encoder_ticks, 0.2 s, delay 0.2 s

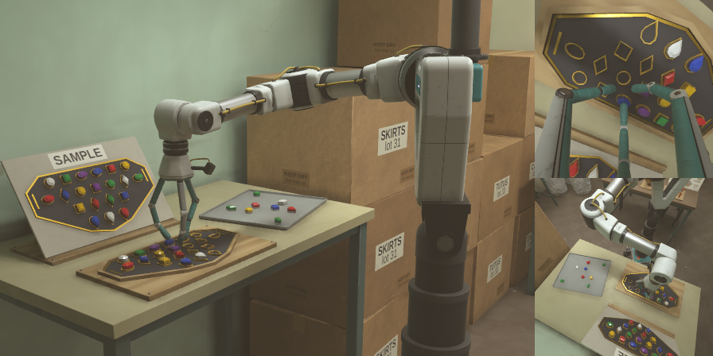R joints 80 41 -90 99 80 -84 -2, 605 -180 42, 1 0 -100, 49 87 1, 32, tips 0 -23 199, 19 11 199, -20 11 198. Torso joints 386. Base. Camera 156 1377 569, 14 -96 -23, -99 -15 0
2963,2513,1021,3178,2960,1094,2027,32,0,-23,199,19,11,199,-20,11,198,386,0,0,2048

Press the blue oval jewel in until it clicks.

2949,2507,1016,3164,2953,1104,2021,33,0,-23,199,19,11,199,-20,11,200,386,0,0,2048
